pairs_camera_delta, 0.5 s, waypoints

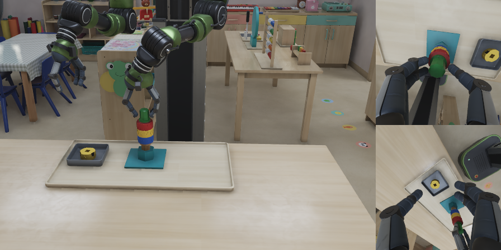R -398 -136 1285, 0 91 42, 52 -36 77, 63, tips 0 -41 146, 12 39 147, -12 39 146. L -145 -42 1254, 8 91 42, -100 7 4, 38, tips 0 28 145, 12 -27 147, -12 -27 147. Base. Camera 671, 1 -91 -42

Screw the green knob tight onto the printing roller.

R: position x=+0 y=+0 z=+0 grip=-1 thumb thumb_x=+0 thumb_y=+0 thumb_z=-1 index index_x=+0 index_y=+1 index_z=+0 middle middle_x=+0 middle_y=+1 middle_z=+0 | L: position x=-1 y=+0 z=-1 rotation rx=-0.5 ry=-37.5 rz=-16.3 grip=+1 index index_x=+0 index_y=+1 index_z=+0 middle middle_x=+0 middle_y=+0 middle_z=+0 | base forward=+0 left=+0 turn_left=+0.0
